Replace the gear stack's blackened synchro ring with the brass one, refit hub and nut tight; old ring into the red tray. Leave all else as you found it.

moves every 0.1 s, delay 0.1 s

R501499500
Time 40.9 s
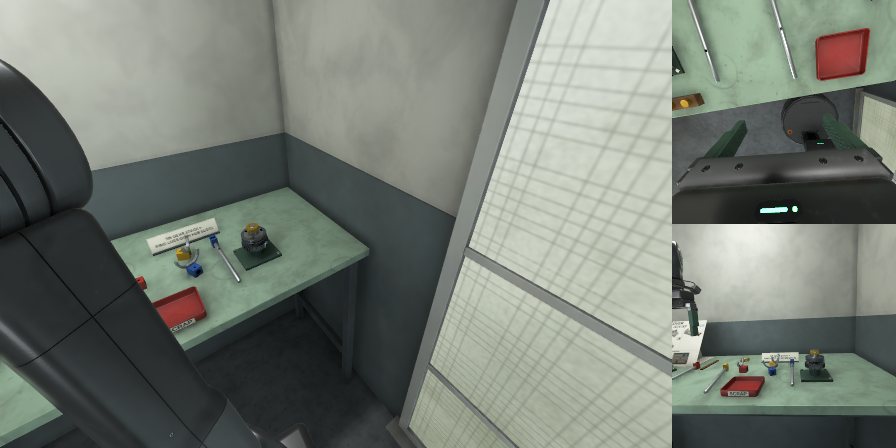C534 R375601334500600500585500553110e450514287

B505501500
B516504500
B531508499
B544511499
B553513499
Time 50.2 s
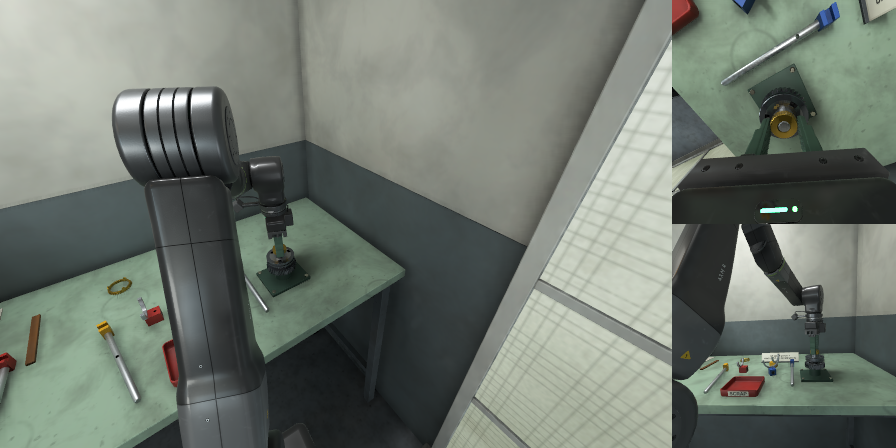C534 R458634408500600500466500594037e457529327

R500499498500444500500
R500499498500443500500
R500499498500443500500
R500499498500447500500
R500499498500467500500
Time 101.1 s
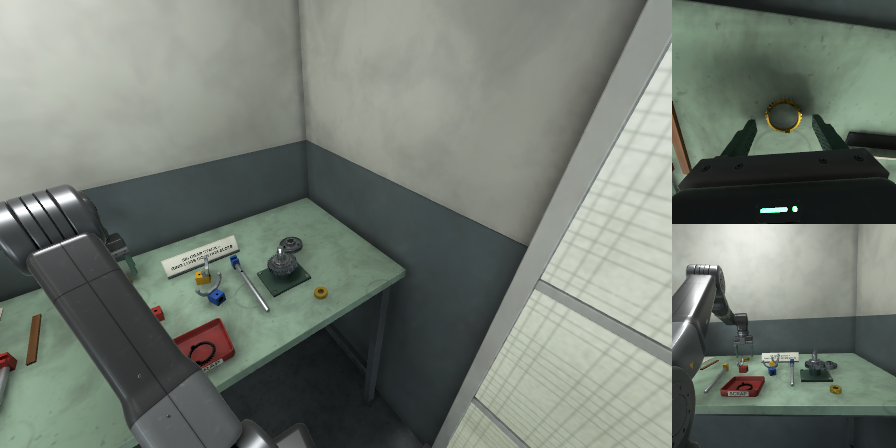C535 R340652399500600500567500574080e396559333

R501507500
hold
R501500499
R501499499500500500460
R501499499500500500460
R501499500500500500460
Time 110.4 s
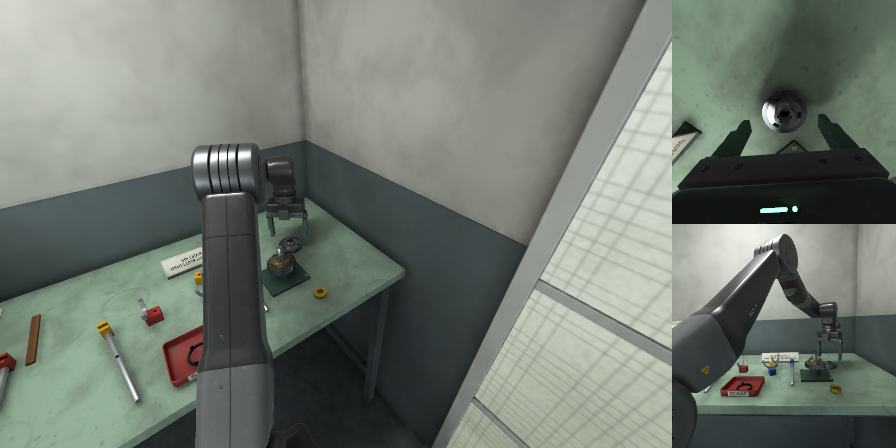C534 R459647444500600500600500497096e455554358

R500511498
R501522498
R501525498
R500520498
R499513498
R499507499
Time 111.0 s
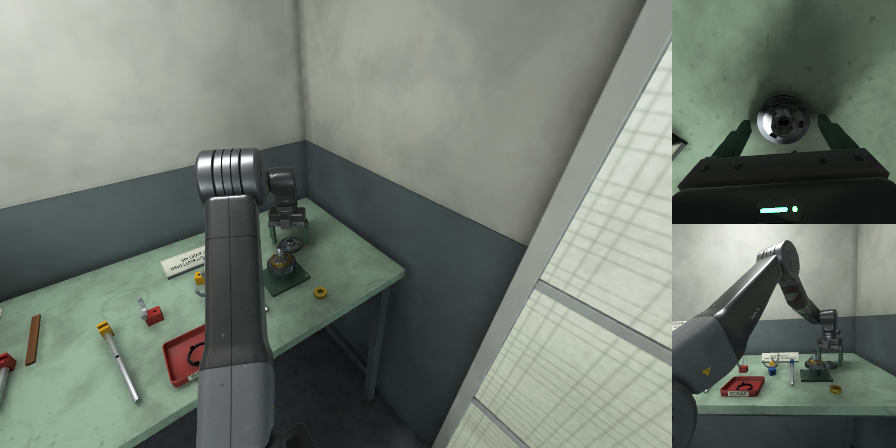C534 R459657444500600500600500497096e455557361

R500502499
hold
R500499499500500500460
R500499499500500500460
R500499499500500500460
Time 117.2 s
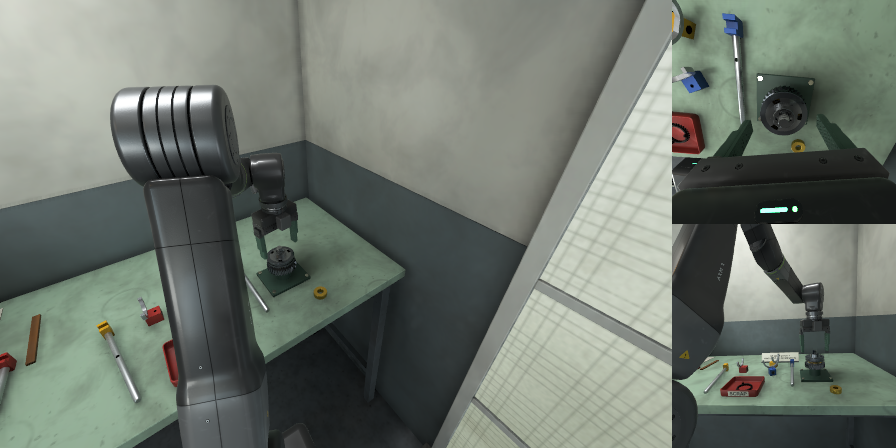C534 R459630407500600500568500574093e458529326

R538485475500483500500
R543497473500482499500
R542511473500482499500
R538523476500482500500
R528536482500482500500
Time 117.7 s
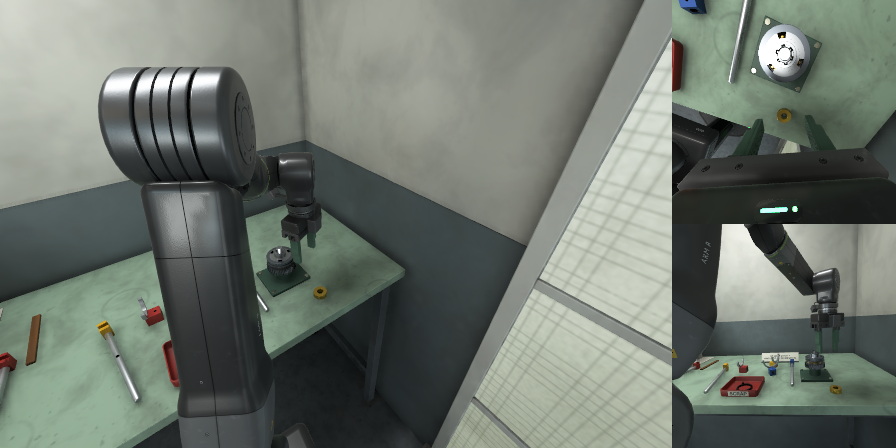C534 R479628395500600500541500591059e465523316

R519542488500482499500
R509539493500482499500
R503529496500484500500
R500515498500490500500
R500505499
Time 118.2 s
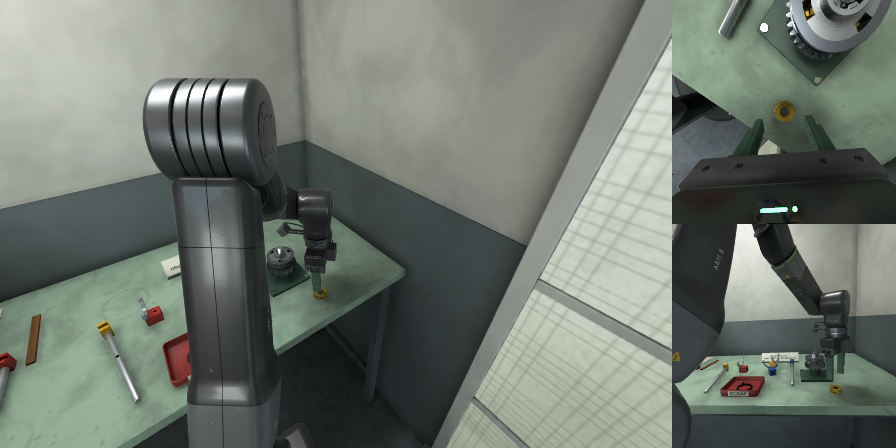C534 R486647390500600500511500599059e468526323

hold
hold
R500510499
R500522500
R500525500
R500521499
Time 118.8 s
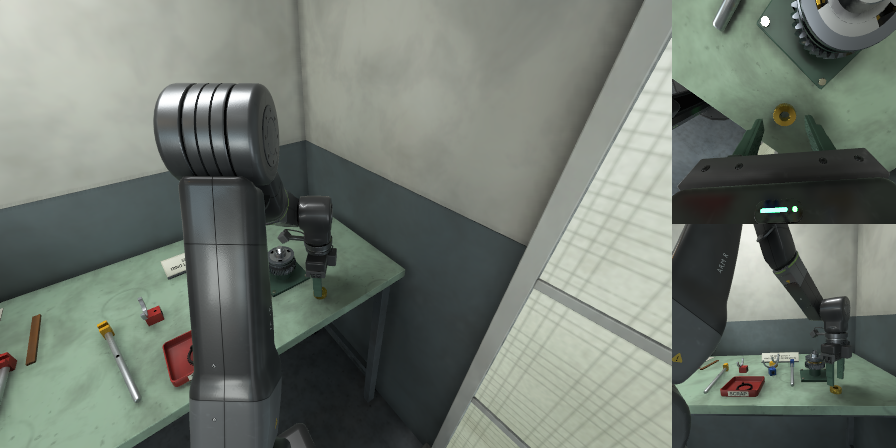C534 R487652391500600500510500599059e468529327

R500514498
R499507499
hold
R500500499
R500499499500500500460
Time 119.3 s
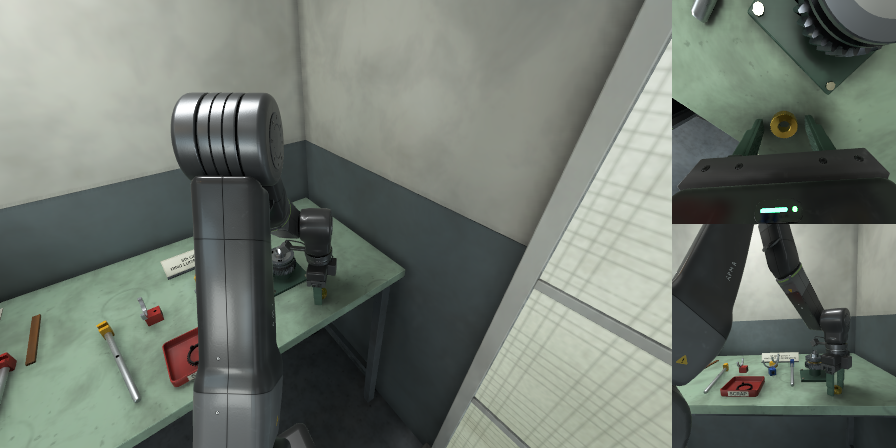C534 R487659391500600500510500599059e469531332

R500499499500500500460
R499499499500500500460
R500500499500500500460
R500500499500500500463
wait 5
R500495499
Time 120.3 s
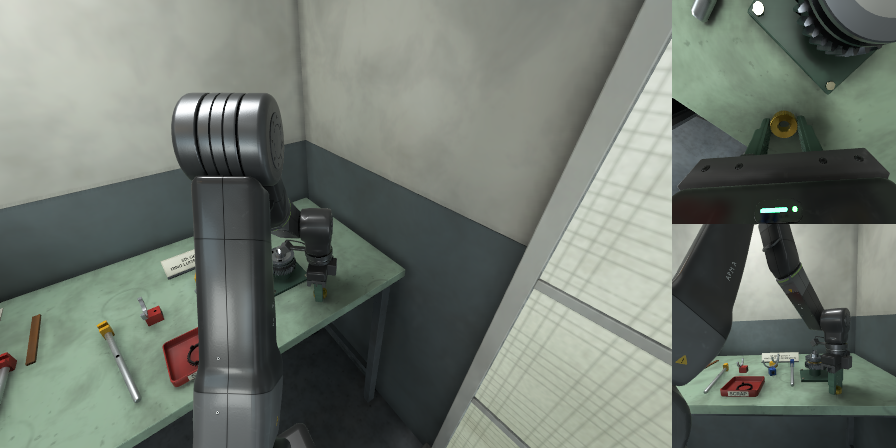C534 R487659391500600500510500599037e469531332

R499488499500498500500
R499473500501492500500
R498459500501485500500
R496451501500481500500
R492449503500480500500
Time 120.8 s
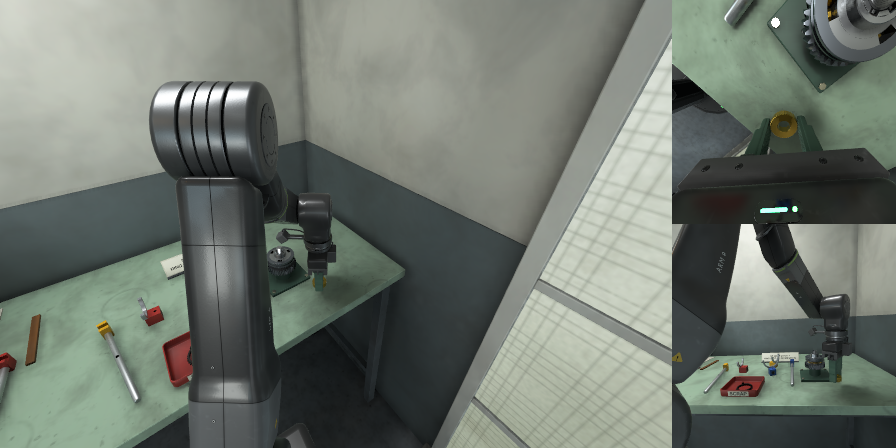C534 R486646391500600500495500600037e468527325

R486451507500480500500
R478456511500480500500
R468471518500480500500
R460486524500481500500
R456496526500481500500
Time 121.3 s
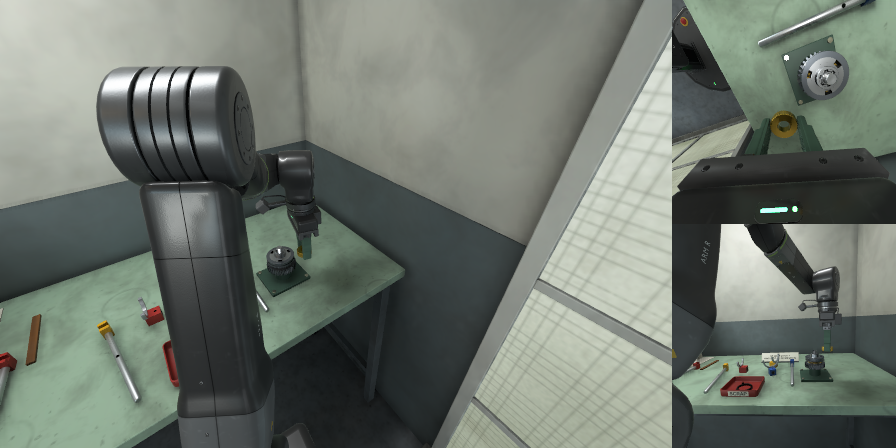C534 R475625398500600500459500591037e465523316

R457501525500480500500
R468507518500480500500
R480512511500482501500
R491509504501489501500
hold
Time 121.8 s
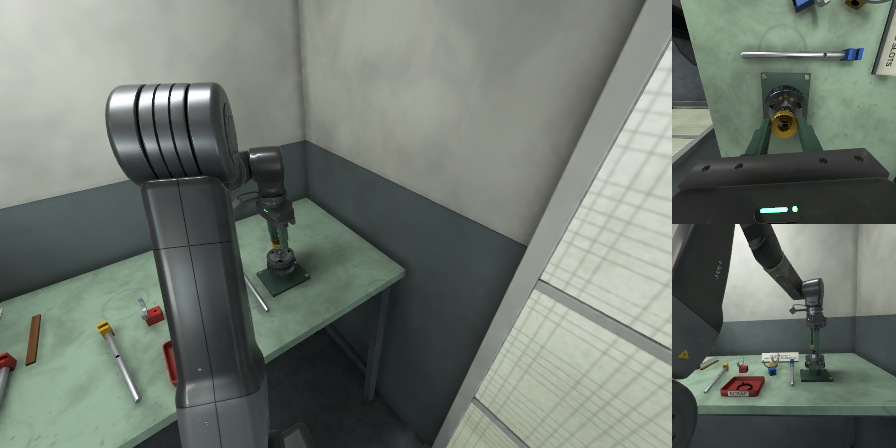C534 R458629408500600499431500572037e458528325

hold
hold
R500501500
R501502500
R501503499
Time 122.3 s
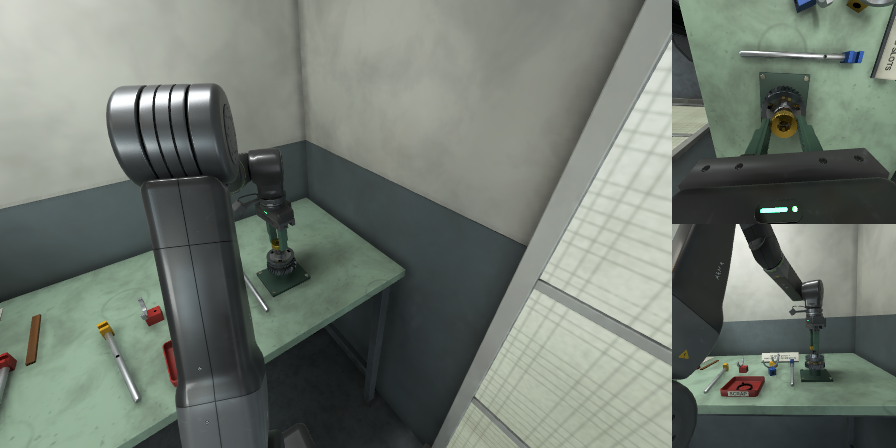C534 R458629408500600500430500571037e458528325

R500504498
R500506498
R500507499
R500505499
hold
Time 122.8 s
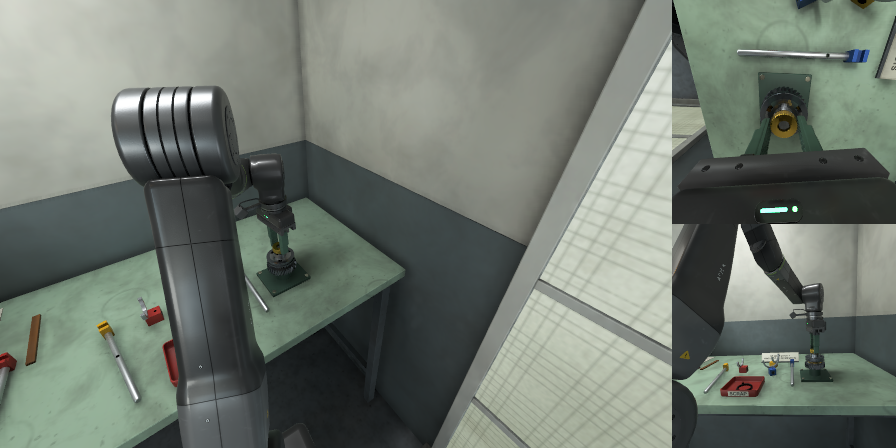C534 R458632408500600500430500571037e457529327

hold
R500501499500522500500
R500501499500543500500
R500501499500553500500
R500501499500554500500
R500501499500554500500
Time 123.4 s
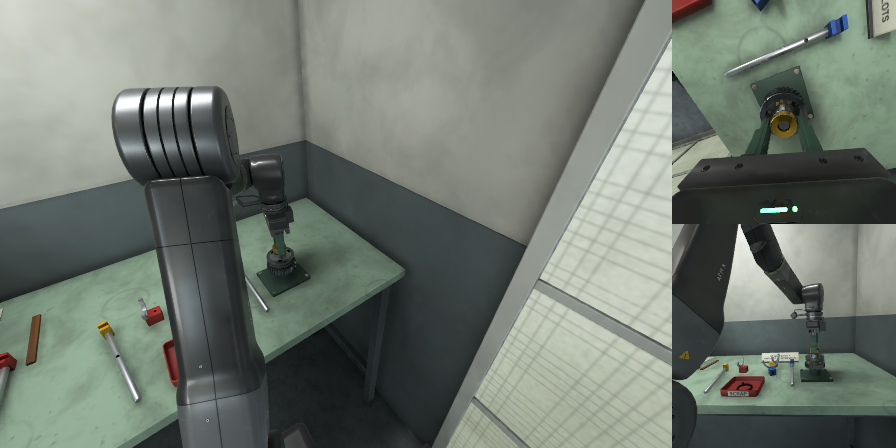C534 R458632408500600500472500596037e457529327

R500501499500554500500
R500501499500555500500
R500501499500555500500
R500501499500554500500
R500501499500554500500
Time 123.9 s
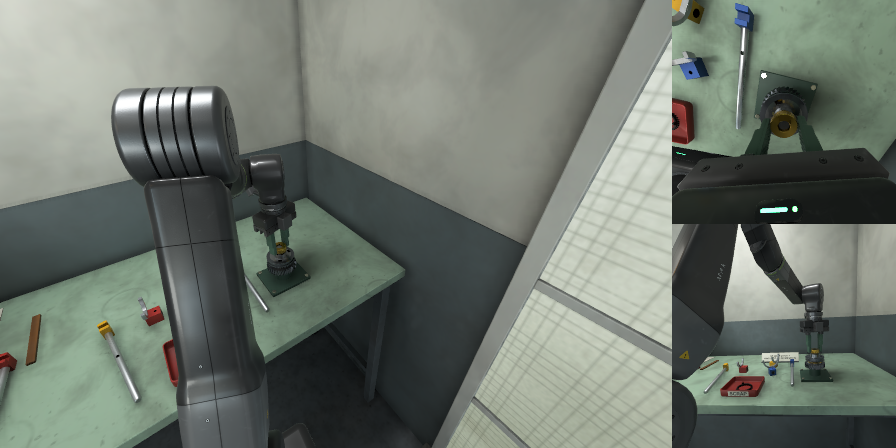C534 R458633408500600500565500576037e457529327

R500501499500554500500
R500501499500554500500
R500501499500554500500
R500500499500555500500
R500500499500555500500
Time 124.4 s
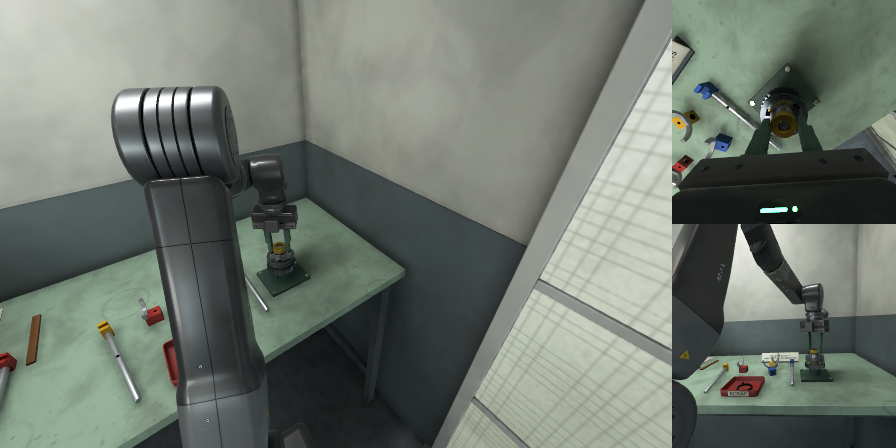C534 R458633408500600500599500489037e457529327

R500500499500554500500
R500500499500554500500
R500500499500554500500
R500500499500553500500
R500500499500553500500
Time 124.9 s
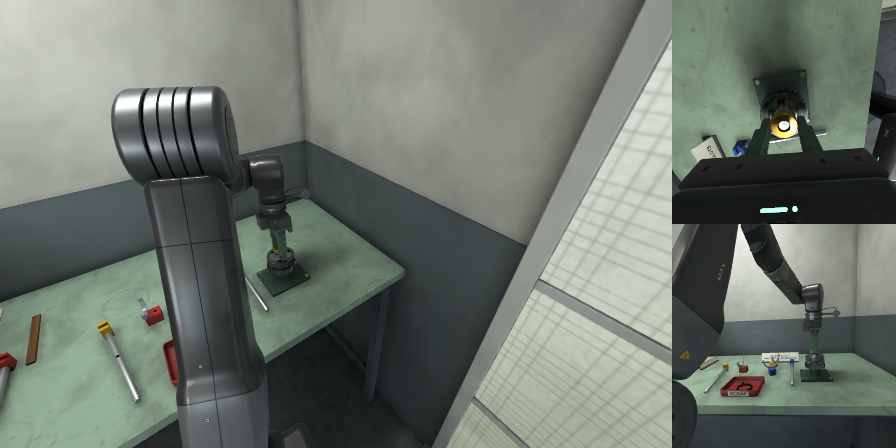C534 R458633408500600500545500411037e457529327

R501500499500554500500
R501500499500554500500
R501500499500554500500
R500500499500554500500
R500500499500553500500
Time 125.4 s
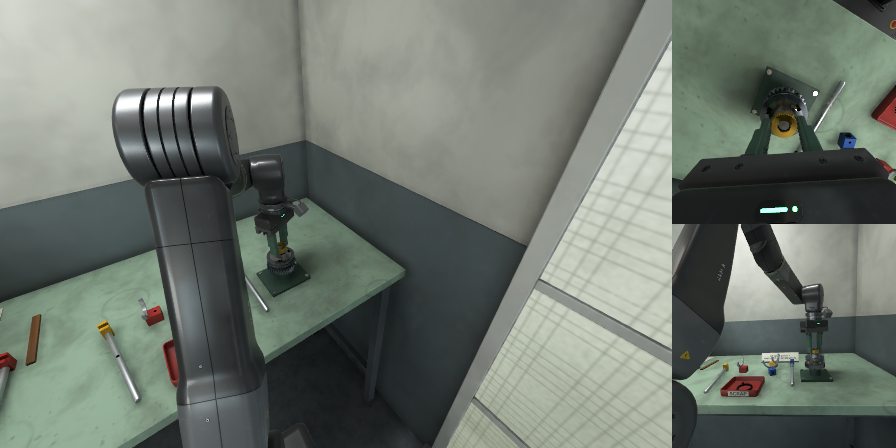C534 R458633408500600500451500413037e457529327

R500500499500550500500
R500500499500532500500
R500500499500512500500
hold
hold
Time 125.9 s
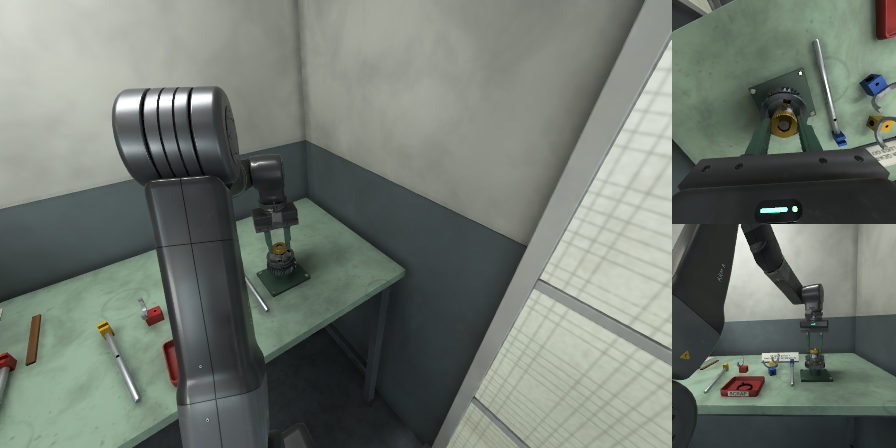C534 R458633408500600500407500463037e457529327

R500500499500500500510
R500500499500500500509
hold
hold
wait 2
R500499498500496500500
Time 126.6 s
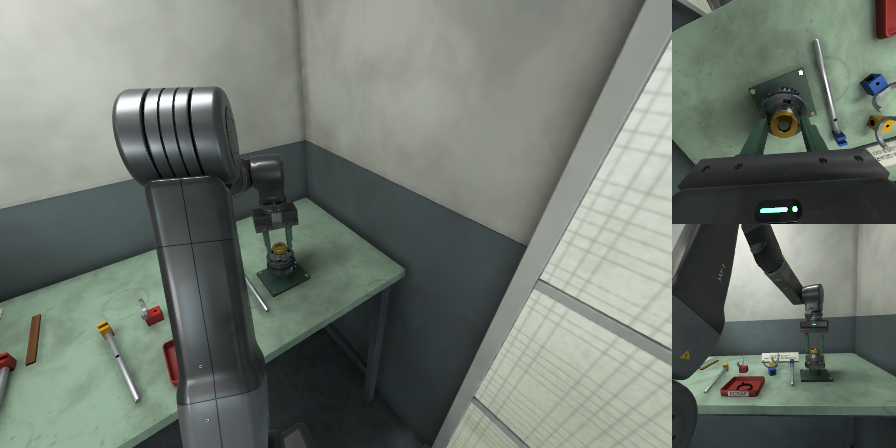C534 R458633408500600500407500463046e457529327

R500499498500478500500
R500499498500458500500
R500499499500447500500
R500499499500445500500
R500499499500445501500
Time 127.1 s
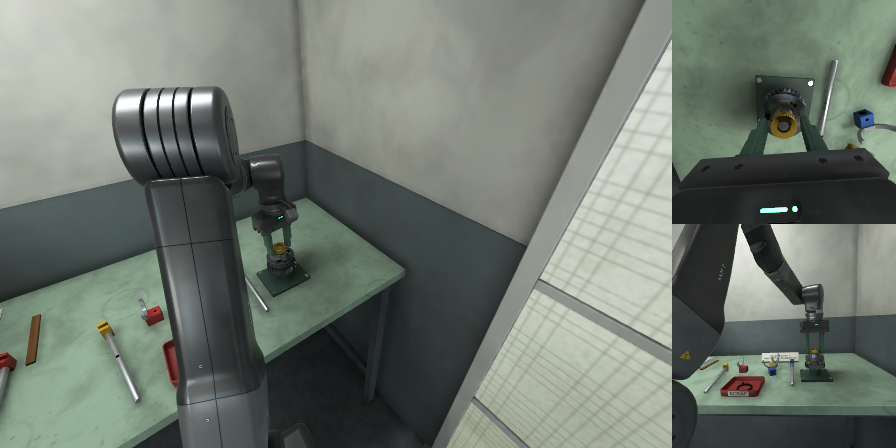C534 R458633408500600500437500422046e457529327

R500499499500446501500
R500499499500446500500
R500499499501445500500
R500500498500445500500
R500499498500446500500
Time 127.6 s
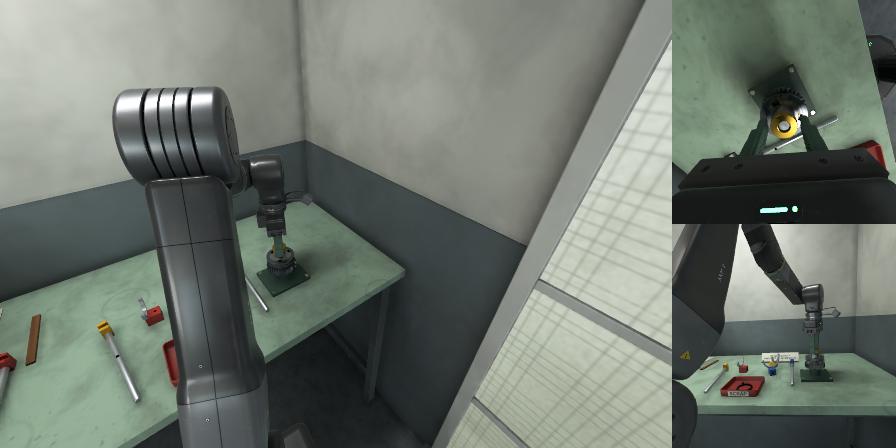C534 R458633408500600500532500405046e457529327

R500499499500446500500
R500499499500445500500
R500499499500445500500
R500499499500445500500
R500499499500446500500
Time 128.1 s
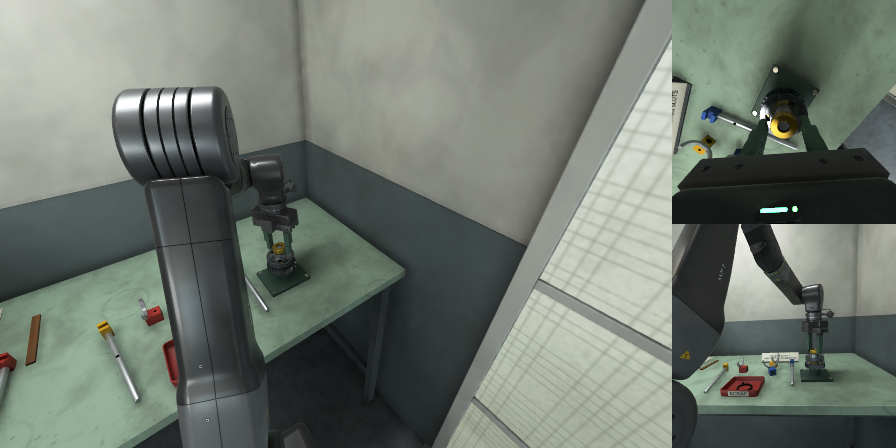C534 R458633408500600500597500476046e457529327

R500499499500446500500
R500499499500445500500
R500499498500445500500
R500499498500445500500
R500499499500445500500
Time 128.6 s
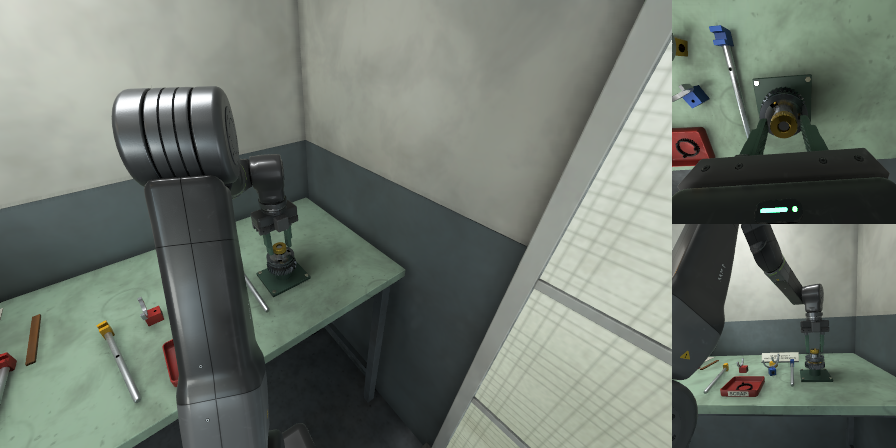C534 R458633408500600500573500569046e457529327

R500500499500446500500
R500500499500446500500
R500499499500445500500
R500499499500445500500
R500499498500446501500
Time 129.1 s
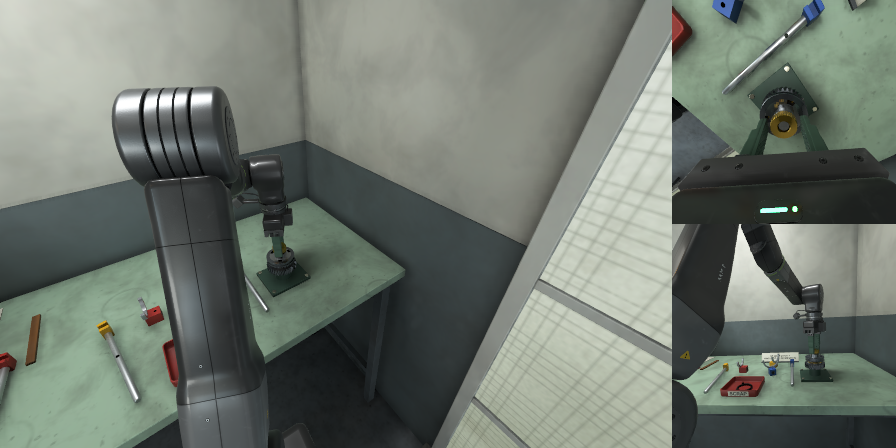C534 R458633408500600500481500598046e457529327

R500499498500446501500
R500499499501445500500
R500499499501449500500
R500499499500468500500
R500499499500488500500
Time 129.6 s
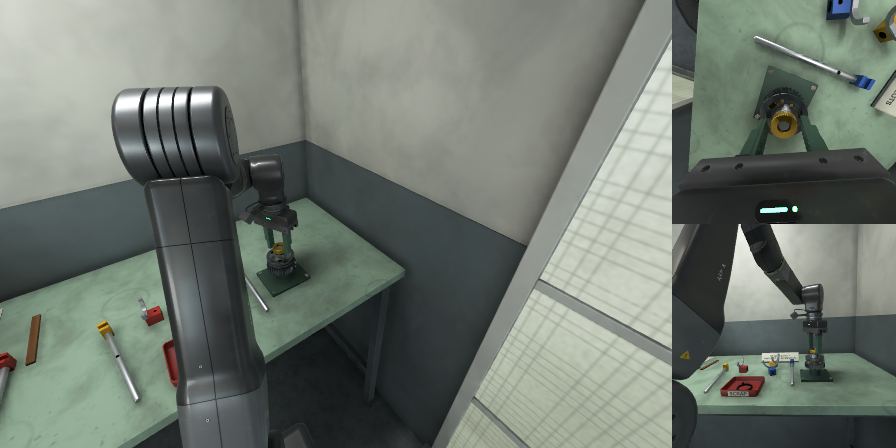C534 R458633408500600500408500539046e457529327

hold
R500499498500500500460
R500499498500500500460
R500499499500500500460
R500499499500500500463
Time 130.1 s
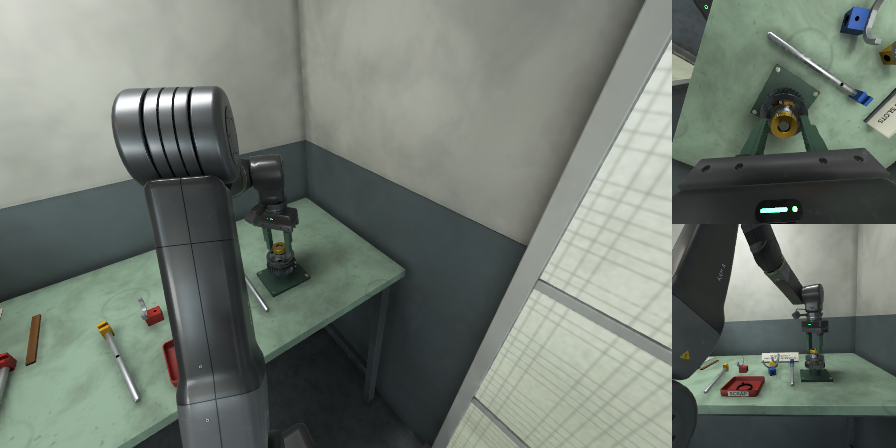C534 R458633408500600500404500528037e457529327

R500499499500504500500
R500499499500522500500
R500499499500542500500
R500499499500553500500
R500499499500555500500
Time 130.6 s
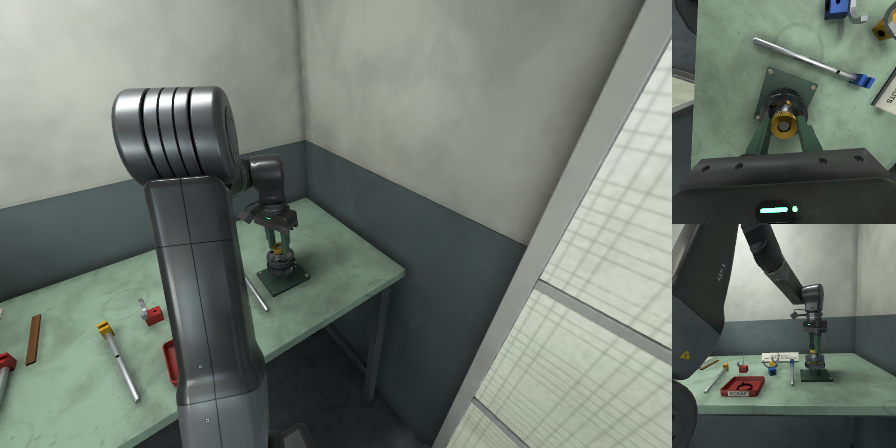C534 R458633408500600500417500556037e457529327

R500499499500555500500
R500499499500555500500
R500499499500555500500
R500499499500554500500
R500499499500554500500
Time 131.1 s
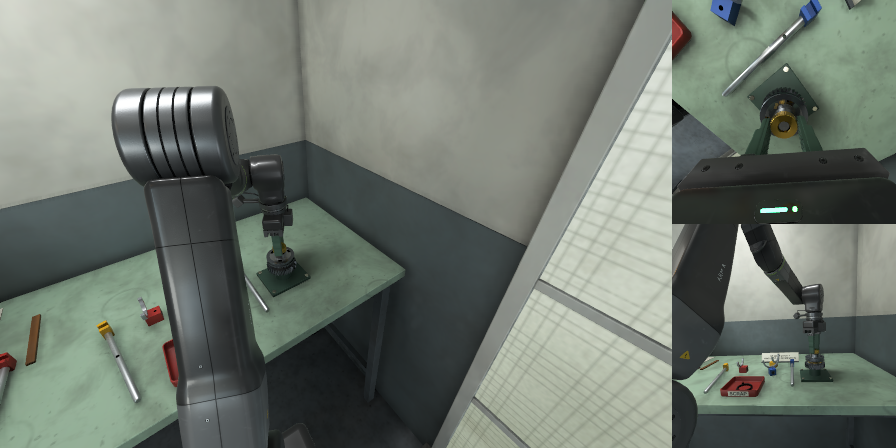C534 R458633408500600500504500600037e457529327

R500499499500555500500
R500499498500555500500
R500499498500555500500
R500499498499555500500
R500499498499555500500
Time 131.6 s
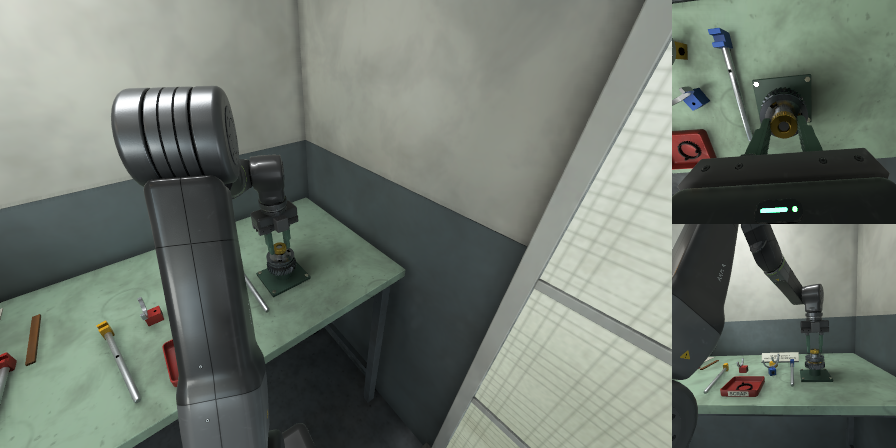C534 R458633408500600500586500551037e457529327

R500499498500554500500
R500499498500554500500
R500499498500555500500
R500499498500555500500
R500499498500555500500
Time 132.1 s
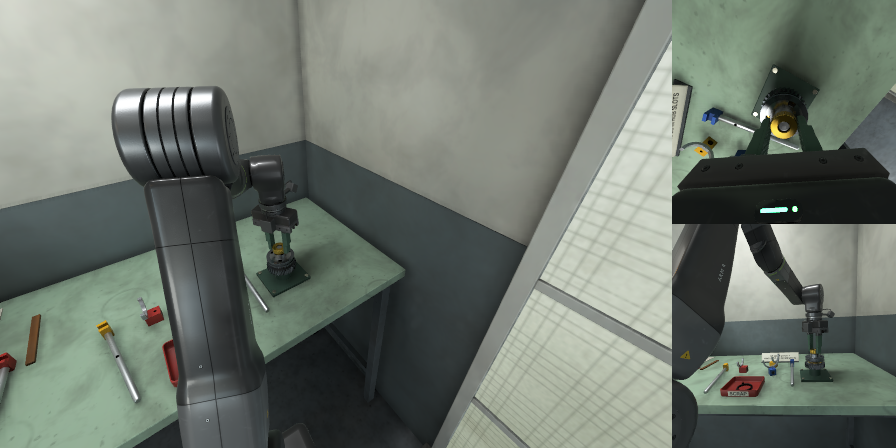C534 R458633408500600500589500455037e457529327

R500499498500555500500
R500499498500555500500
R499499499500555500500
R499499499500555500500
R499499499500554500500
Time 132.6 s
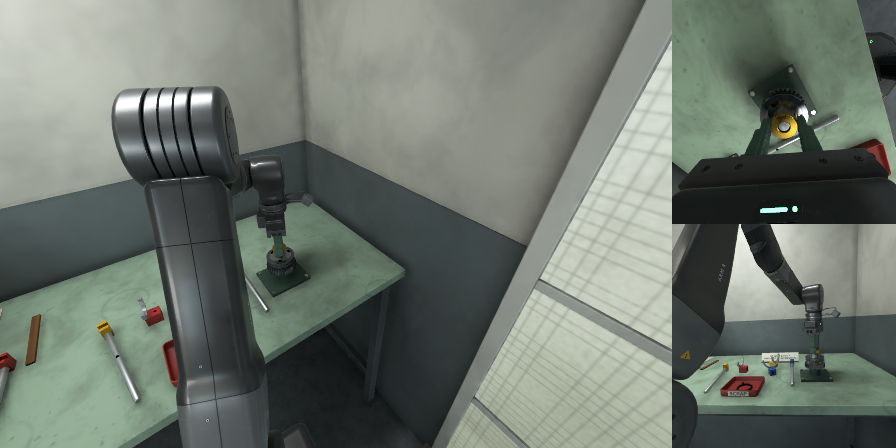C534 R458633408500600500510500400037e457529327

R500499499500554500500
R500499499500551500500
R500499499500533500500
hold
R499499499500502500500
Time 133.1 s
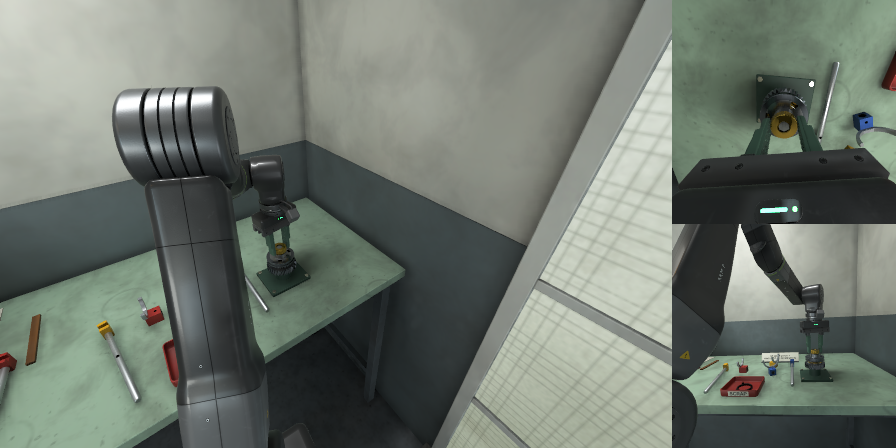C534 R458633408500600500430500429037e457529327

hold
hold
R500499499500500500510
R500499499500500500509
hold
hold
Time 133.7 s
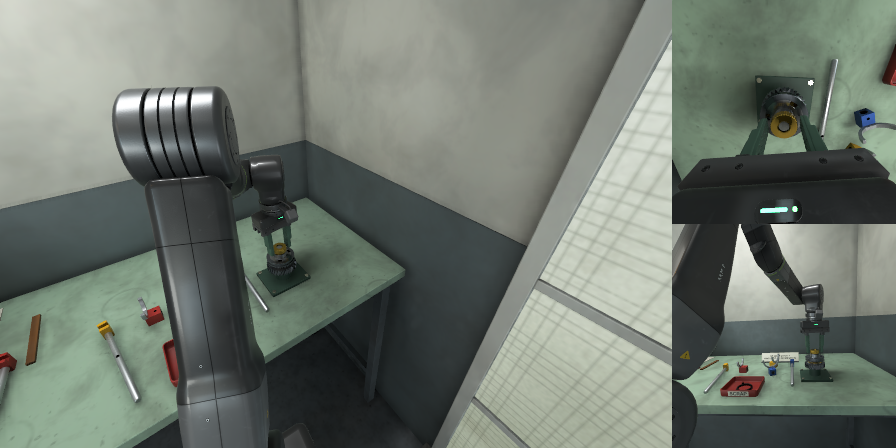C534 R458633408500600500429500430047e457529327

R500499499500496500500
R500499499500478500500
R500500498500458500500
R500500498500447500500
R500499499500445500500
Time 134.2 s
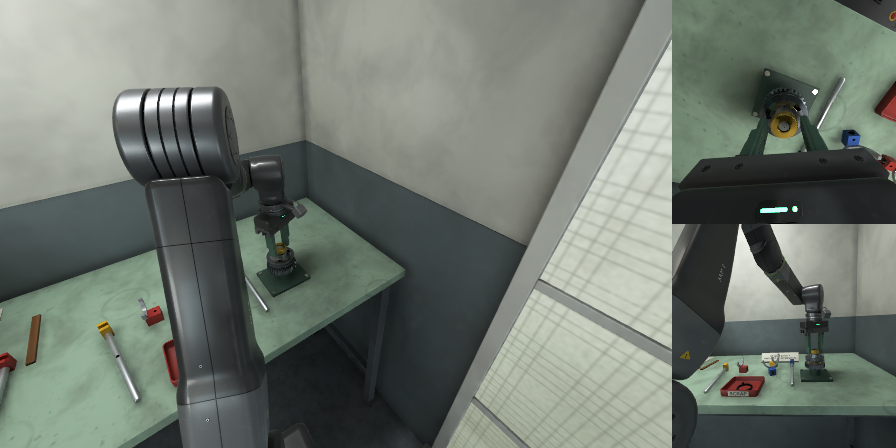C534 R458633408500600500463500407046e457529327

R500499499500446501500
R500499499500446501500
R500499499500445500500
R500499499500445500500
R500499498500445500500
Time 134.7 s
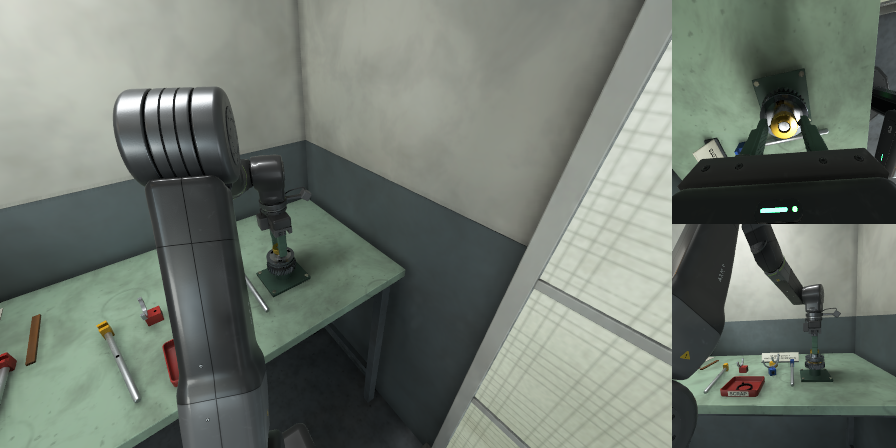C534 R458633408500600500558500419046e457529327

R500499498500446500500
R500499499500446500500
R500499499500445500500
R500499499500445500500
R500499499500445500500
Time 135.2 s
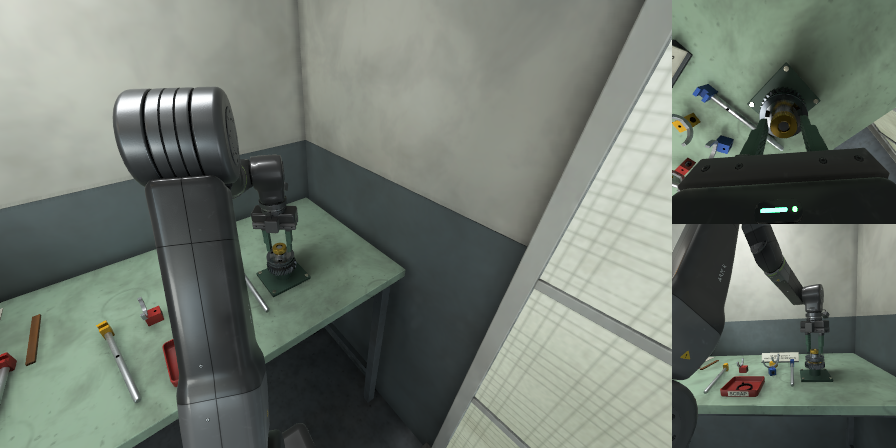C534 R458633408500600499600500506046e457529327

R500499499500445500500
R500499499500446501500
R500499498500446501500
R500500499501445500500
R500500499501445500500
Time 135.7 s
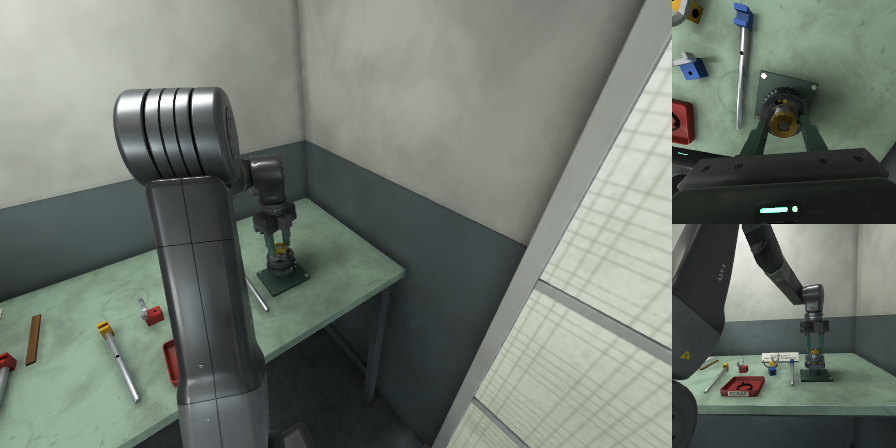C534 R458633408500600499549501587046e457529327

R500499498500445500500
R500499498500446500500
R500499499500446500500
R500499499500445500500
R500499499500445500500
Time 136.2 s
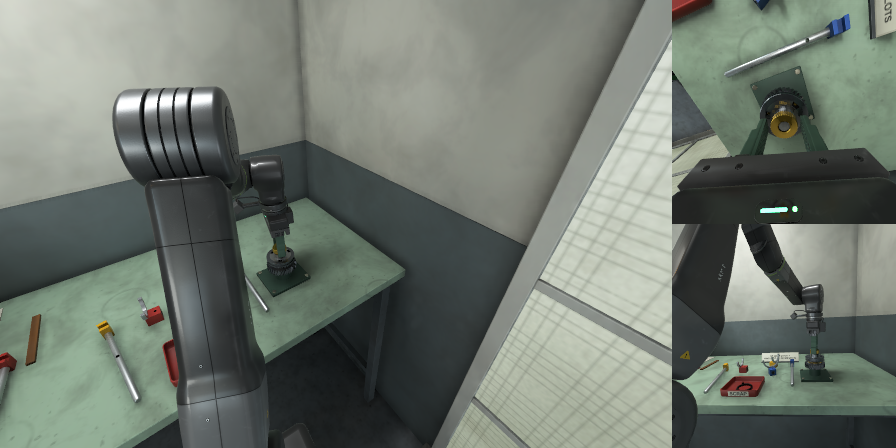C534 R458633408500600500453500588046e457529327

R500499499501445500500
R499499499501449500500
R500499498500468500500
R500499498500488500500
R500499499
